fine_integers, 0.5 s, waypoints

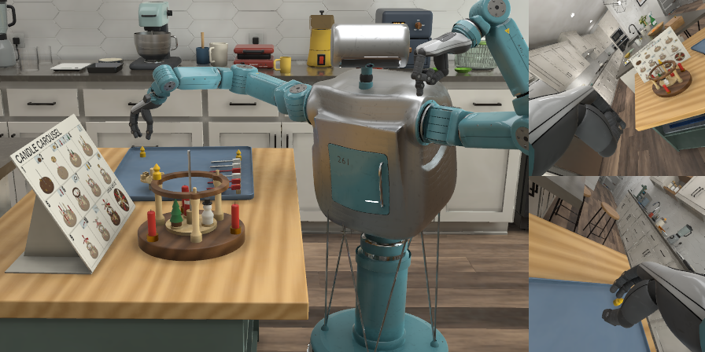R 352 -728 107, 0 -1 -100, 6 -100 1, 33, tips 15 23 124, 24 71 126, 6 71 125. L 420 316 381, 23 -11 -97, -87 42 -26, 0, tips 21 -44 80, 17 -47 124, 6 -43 74. Base. Camera 1701 994 626, -72 -63 -30, -66 75 0
35241,-72847,10653,31338,958,-51,3269,1497,2305,12424,2418,7072,12554,629,7076,12502,42041,31584,38055,-15949,25266,-3340,0,2111,-4408,8022,1739,-4659,12411,643,-4347,7428,0,0,0

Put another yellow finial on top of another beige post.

29983,-80212,7883,31384,-1346,-41,3252,1487,2316,12424,2422,7076,12552,630,7138,12496,42049,31592,38060,-15952,25263,-3331,0,2166,-4481,8105,1687,-4766,12506,664,-4329,7475,1,2,0
